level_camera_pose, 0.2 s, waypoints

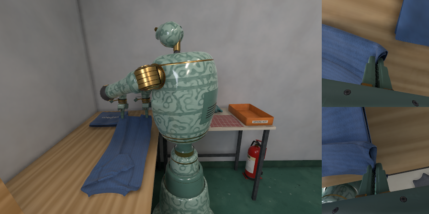R -130 442 1139, -1 100 2, 3 -2 100, 5. L -330 444 1152, -11 99 2, 3 -1 100, 3. Base. Camera 1357, -1 31 95, 100 4 0
R467610535499600502503498600005 L418611538489599502503499600003 B500500500

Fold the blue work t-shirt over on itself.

R468594537500600508504492600006 L418595540489599508503492600000 B500500499
